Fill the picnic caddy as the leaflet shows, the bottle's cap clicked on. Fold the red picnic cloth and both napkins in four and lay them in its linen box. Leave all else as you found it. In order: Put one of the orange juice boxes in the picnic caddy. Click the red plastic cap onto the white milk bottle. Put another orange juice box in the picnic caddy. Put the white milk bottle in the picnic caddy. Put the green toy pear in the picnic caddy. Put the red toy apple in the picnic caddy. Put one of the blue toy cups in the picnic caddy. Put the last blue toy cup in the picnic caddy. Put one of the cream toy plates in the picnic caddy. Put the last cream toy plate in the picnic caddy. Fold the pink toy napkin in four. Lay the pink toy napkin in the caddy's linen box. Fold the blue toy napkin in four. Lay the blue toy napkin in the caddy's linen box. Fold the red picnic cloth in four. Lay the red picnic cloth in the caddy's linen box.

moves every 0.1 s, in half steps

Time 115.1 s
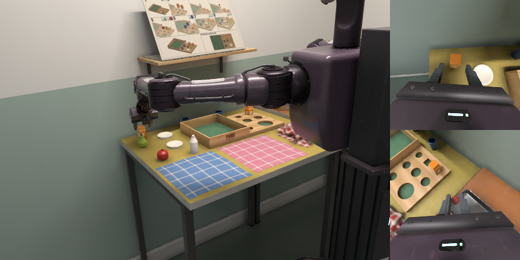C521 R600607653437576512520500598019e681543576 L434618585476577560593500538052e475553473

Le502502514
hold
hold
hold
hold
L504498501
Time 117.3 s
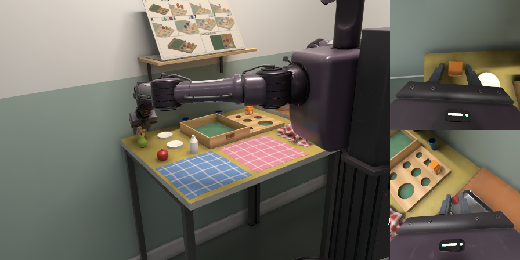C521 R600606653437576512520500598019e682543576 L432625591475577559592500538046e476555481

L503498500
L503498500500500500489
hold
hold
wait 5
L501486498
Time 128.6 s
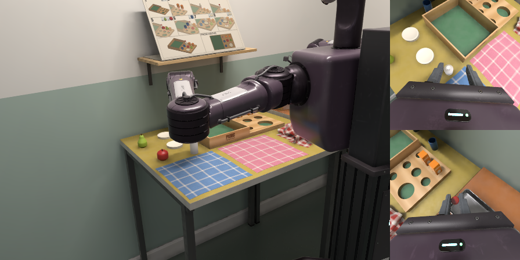C521 R600606653437576512520500598019e681543576 L494608540518576562596500472055e493557423

L464512457
L481518482499500502500
L497528508
L503532520
L503530520
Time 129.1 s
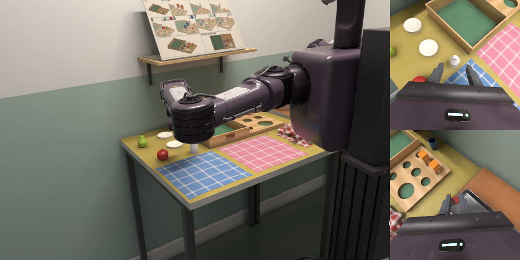C521 R600607653437576512520500598019e681543576 L489614537518576562596500472055e494556421

L505516511
L502504501
hold
hold
hold
hold
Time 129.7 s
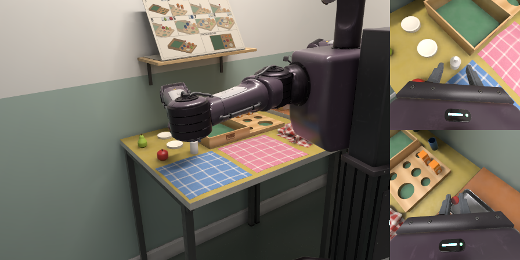C521 R600607653437576512520500598019e681543576 L489617539518576562596500472055e493556422

L504498501
L504496501
hold
hold
hold
L504508508
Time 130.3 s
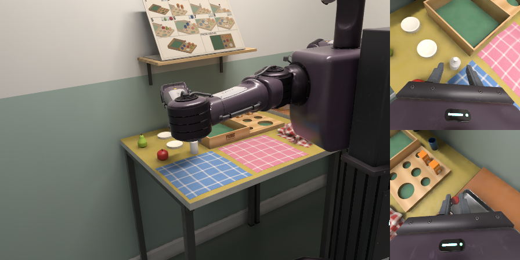C521 R600607653437576512520500598019e681543576 L490617539518577562596500472055e493556423

L507518515
L508524516
L507522517
L508520516
L507518515500500500500
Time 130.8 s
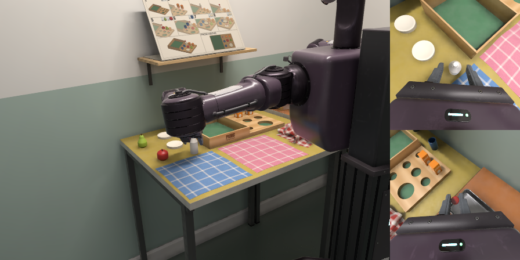C521 R600607653437576512520500598019e681543576 L491622544518577562596500472055e489555427

L506512509
hold
hold
L501498498500500500482
L501498498
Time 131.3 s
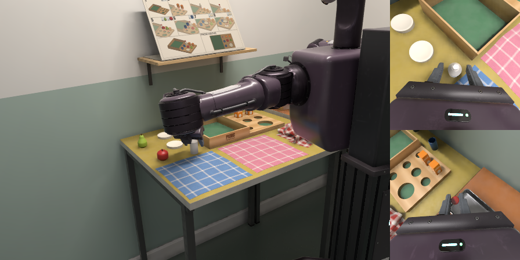C521 R600607653437576512520500598019e681543576 L492625545518577562596500472055e488555429

hold
hold
hold
hold
L501498498500500500489
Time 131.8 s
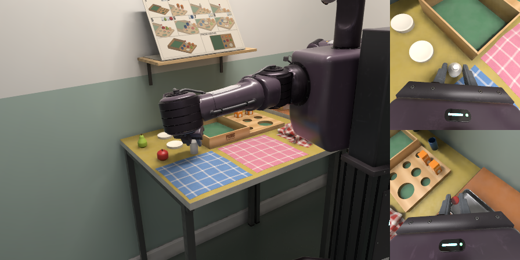C521 R600607653437576512520500598019e681543576 L492625545518577562596500472037e488555429

hold
hold
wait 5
L501486498
L501472498
L503454500e500506500
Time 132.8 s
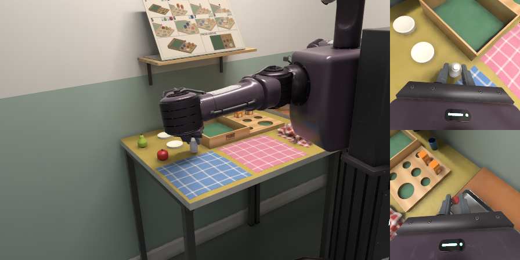C521 R600607653437576512520500598019e681543576 L492622545518577562596500472031e488555429

L505438504e496510505
L514438525
L527448549500498500500
L535470567500490500500
L541488576500482500500
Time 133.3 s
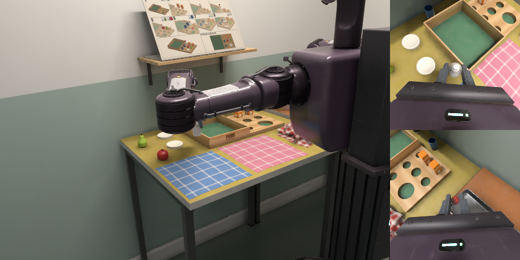C521 R600607653437576512520500598019e681543576 L496608555516577562597499476031e483555437

L547496578502478501500
L547498575502478501500
L547498575500478500500
L546498577500478500500
L546498577502478501500
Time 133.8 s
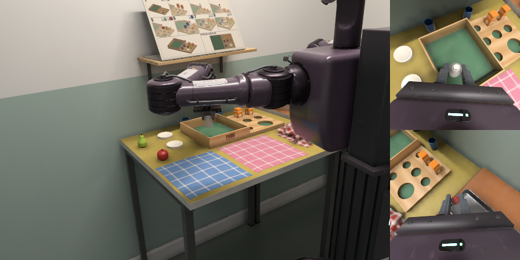C521 R600607653437576512520500598019e681543576 L509608577503577564600499496031e475552465

L544496576502476501500e506482622
L544496576500476500500e517478623
L544496576500478500500e528484626
L549500569500480500500e537486616
L550500563502482501500
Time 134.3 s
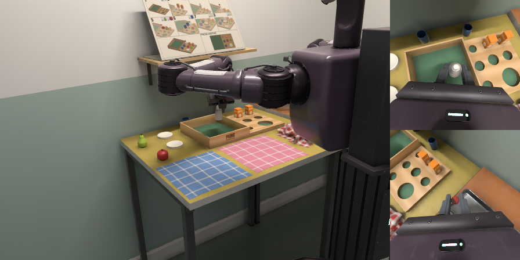C521 R601607653437576512520500598019e682543576 L519608597490577563599499516031e481547498

L549498562502484501500
L547498561500484500500
L547498561500484500500
L545502557500484500500
L526508546500484500500
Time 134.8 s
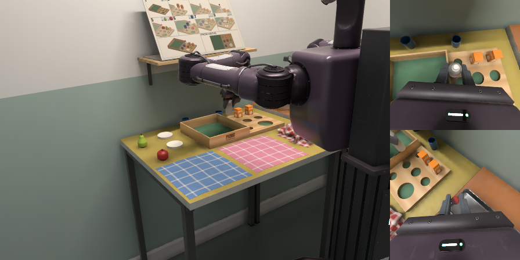C521 R601607653437576512520500598019e682543576 L533609615480577561595500532031e496546522

L504512532503482500500
L492516524503482500500
L491518523500484500500e535506530
L493518517500490500500e525504520
L495518511
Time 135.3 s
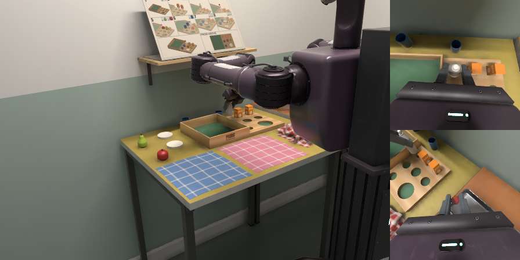C521 R601607653437576512520500598019e682543576 L534614625470577557588499547031e505548530

L494522505
L493522503
hold
L498502499
hold
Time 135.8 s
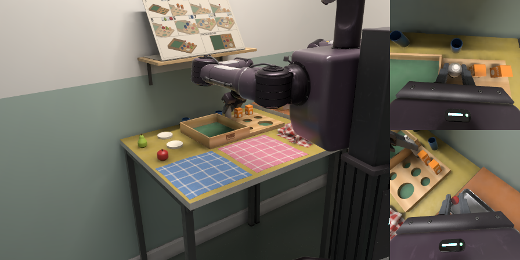C521 R601607653437576512520500598019e682543576 L533618627470577557588499547031e505550531

hold
hold
hold
L498498496
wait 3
L498500496
L498502496
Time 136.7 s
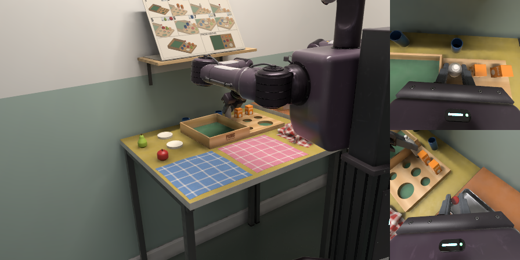C521 R601607653437576512520500598019e682543576 L532619626470577557588499547031e505550531

L498504496
L500504497
L500506497
L500506497
L500508497
